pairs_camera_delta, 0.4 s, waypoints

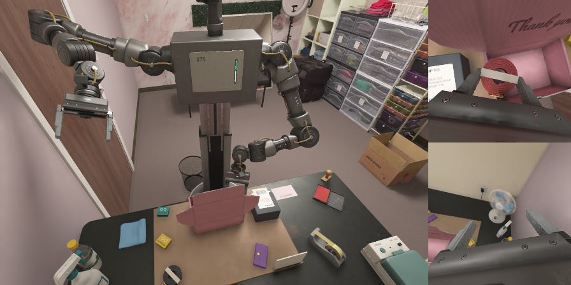R -373 -20 587, 14 93 -33, -83 -7 -56, 110. L 102 255 976, -8 98 19, -98 -11 16, 75. Base. Camera 1709, -2 -76 -65

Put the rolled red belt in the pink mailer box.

R: position x=+0 y=+0 z=+0 | L: position x=-66 y=+17 z=-16 rotation rx=-0.4 ry=-13.3 rz=-11.4 grip=-5 | base forward=+0 left=+0 turn_left=+0.0
